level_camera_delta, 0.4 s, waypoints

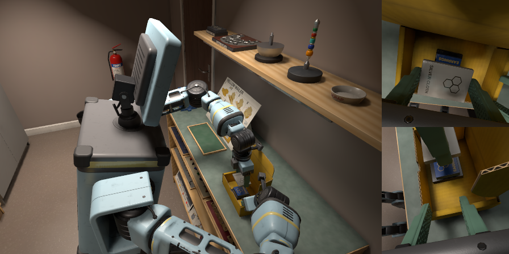R 210 772 616, -15 78 61, 97 0 24, 44. L 198 746 723, 8 100 2, 23 0 -97, 72. Base. Camera 848, -2 55 83, 100 3 0

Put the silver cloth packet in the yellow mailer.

R500508499498500501501 L503550495500500500490 B500500500
